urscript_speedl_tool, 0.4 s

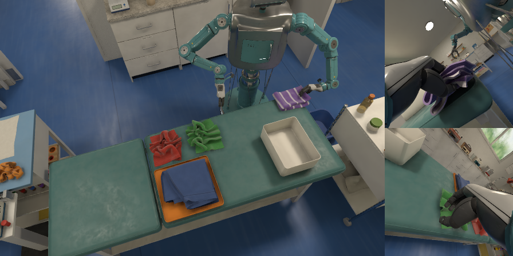R 101 1407 1105, 0 99 -10, -7 -10 -99, 27, tips 15 26 124, 21 68 125, 4 68 125. L 693 1526 1240, -71 67 -21, 64 74 19, 7, tips 18 -36 123, 21 -59 125, 4 -59 125. Base. Camera 2253, -6 84 54, 100 7 0

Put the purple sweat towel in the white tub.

speedl(in_tool([0.000, 0.000, 0.000, 0.00, 0.00, 0.00]), a=5) # right
rq_move(182) # right
set_thumb([0.000, 0.000, 0.000]) # right
set_index([0.000, 0.000, 0.000]) # right
set_middle([0.000, 0.000, 0.000]) # right
speedl(in_tool([-0.002, -0.028, -0.020, -0.11, 0.01, 0.02]), a=5) # left
rq_move(255) # left
set_thumb([-0.002, -0.003, 0.000]) # left
set_index([-0.001, 0.003, 0.000]) # left
set_middle([0.000, 0.002, 0.000]) # left
set_base([0.000, 0.000, 0.000])
